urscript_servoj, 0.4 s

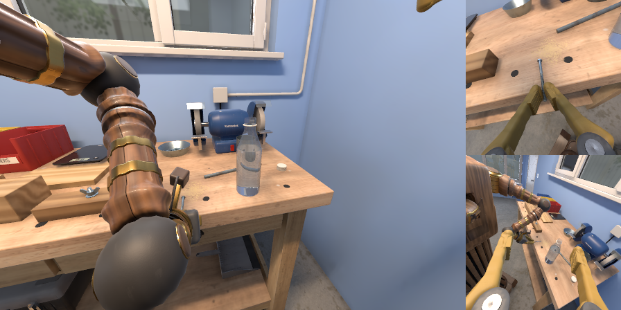R joints 137 20 25 86 43 -77 63, 466 -46 378, -30 91 -27, 95 31 0, 100. L joints 80 33 42 135 26 117 164, 327 286 11, 58 58 -57, 71 -70 0, 4. Torso joints 471. Camera 169 49 271, 78 49 -39, 53 -85 -1
servoj([2.3835, 0.3465, 0.4347, 1.5026, 0.7505, -1.3355, 1.1050]) # right
rq_move(0) # right
servoj([1.3944, 0.5759, 0.7373, 2.3626, 0.4541, 2.0412, 2.8648]) # left
rq_move(245) # left
set_torso([0.471])

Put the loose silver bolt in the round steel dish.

servoj([1.4747, 0.6315, 0.7388, 2.4134, 0.4703, 2.0196, 2.8167]) # left
rq_move(255) # left
